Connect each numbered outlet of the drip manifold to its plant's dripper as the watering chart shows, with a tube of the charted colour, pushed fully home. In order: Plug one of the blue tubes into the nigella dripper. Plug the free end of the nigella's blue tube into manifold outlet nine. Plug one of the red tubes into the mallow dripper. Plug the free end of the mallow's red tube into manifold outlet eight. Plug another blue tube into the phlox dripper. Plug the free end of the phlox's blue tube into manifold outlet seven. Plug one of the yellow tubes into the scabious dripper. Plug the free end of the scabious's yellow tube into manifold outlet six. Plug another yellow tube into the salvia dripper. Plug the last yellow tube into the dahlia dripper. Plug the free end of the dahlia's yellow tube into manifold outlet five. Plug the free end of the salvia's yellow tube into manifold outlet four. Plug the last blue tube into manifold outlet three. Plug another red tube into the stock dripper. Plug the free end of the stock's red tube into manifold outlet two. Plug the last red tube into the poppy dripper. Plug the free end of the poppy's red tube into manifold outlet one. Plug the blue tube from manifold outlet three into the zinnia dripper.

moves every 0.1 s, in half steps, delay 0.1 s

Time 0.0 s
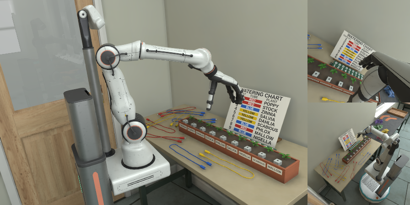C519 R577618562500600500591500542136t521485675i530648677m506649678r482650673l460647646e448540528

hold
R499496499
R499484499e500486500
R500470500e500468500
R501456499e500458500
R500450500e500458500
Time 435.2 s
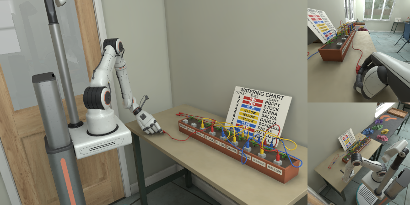C519 R493691646552584518534499406000t528564649i526584655m509564589r486561579l469559572e436543632

hold
Rt499506498i502488495
hold
hold
R500504500t499502499i502491496m500499502r500499502l501499502
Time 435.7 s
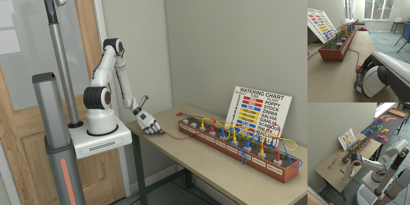C519 R493691646552584518534499406000t528565650i526584655m509564589r486561579l469559572e436543632

R501502499t498493503i501497499m500499508l501499504
R496494499t497484505i500502501m500496512r500498507l501497509
R489484500t496487505i499499502m500498511r500497512l501498506
R484474499t498487503i499506502m500500508l500499503
R484468499t499489501i498508500m500500503r500499506l500500502
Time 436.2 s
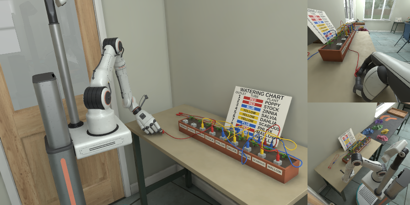C519 R492689647551584519535500406000t525552654i526584656m509560601r486558588l470556580e435541631

R486466500i499508499m499501502l500500502
R486466500l501500502
R487466502i500501500m500501501l501500503
R489468500
R493476499
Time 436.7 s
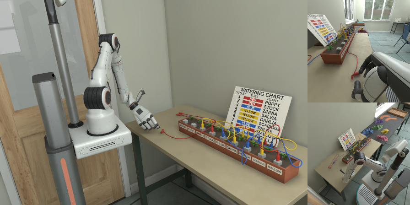C519 R488680647551584519535500406015t524541655i524593656m509562605r486557594l470556583e431534626

R496488499l500499501
R499498499
hold
hold
hold
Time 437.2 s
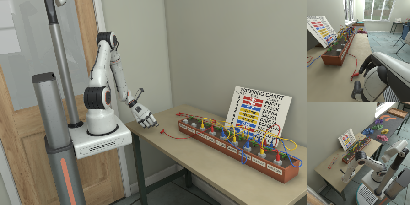C519 R487677647551584519535500406015t524541655i524593656m509562605r486557594l470555585e430532624

R503490500498488490500
R506482500494474480500
R506476497492462473500
R507474496492454468500
R510476501492450465500
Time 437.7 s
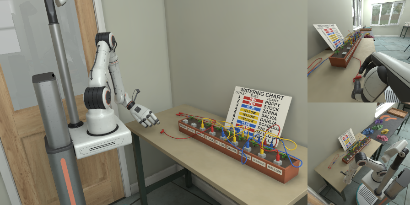C519 R488675648556579523546493412015t524541655i524593656m509562605r486557594l470555585e427533625

R516480510491448466500
R530488526491446469500
R546496544492444470500
R560502561492442473500
R568504568493442476500
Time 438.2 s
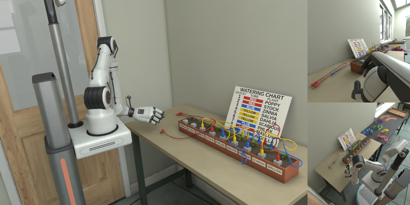C519 R495669655559564548579465449015t524541655i524593656m509562605r486557594l470555585e429540632

R560504558493446479500
R550504546493448482500
R530496518493448485500
R507486487493450490500
R487480465494452492500
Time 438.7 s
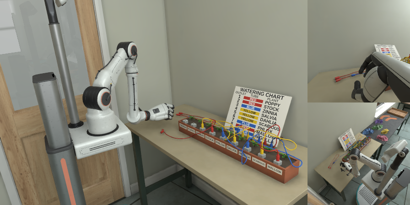C519 R509670670540561568585447497015t524541655i524593656m509562605r486557594l470555585e459549627

R475476457496454490500
R470476454496456490500
R467476454494458492500
R468476455494456492500
R472480462496456490500
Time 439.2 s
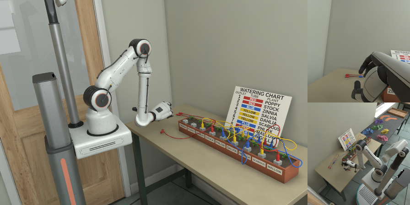C519 R501665660516564575574441534015t524541655i524593656m509562605r486557594l470555585e478544603

R477484466494456492500
R483488472491454492500
R488490475488452489500
R493494482487450487500
R497500486484444488500
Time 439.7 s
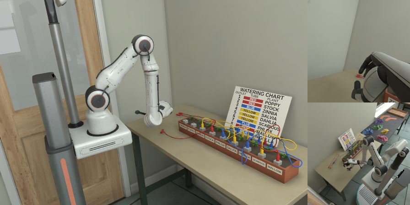C519 R494662653492569572547439564015t524541655i524593656m509562605r486557594l470555585e482537582

R504504490480440486500
R507506493477440486500
R508506497477440486500
R508508500476440485500
R508510500476442485500
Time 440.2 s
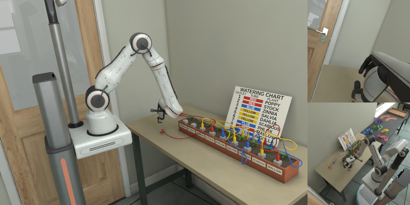C519 R493664649468582547498450586015t524541655i524593656m509562605r486557594l470555585e480535581

R507510501476444485500
R504512501476442485500
R501514501476442485500
R501516501476444485500
R500518500476444485500
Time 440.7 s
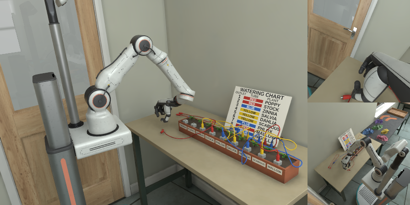C519 R494669648464593507445473579015t524541655i524593656m509562605r486557594l470555585e480540593

R500520497477446486500
R500520497477450486500
R500518497481460488500
R500514497486468492500
R500508497490478493500
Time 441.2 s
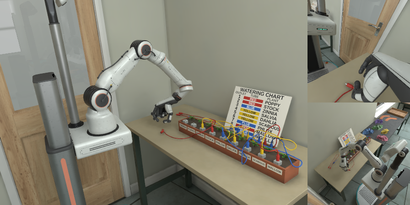C519 R495675646480594474412495548015t524541655i524593656m509562605r486557594l470555585e478547607

R499504499496490496500
hold
R499498496500498500500
hold
hold
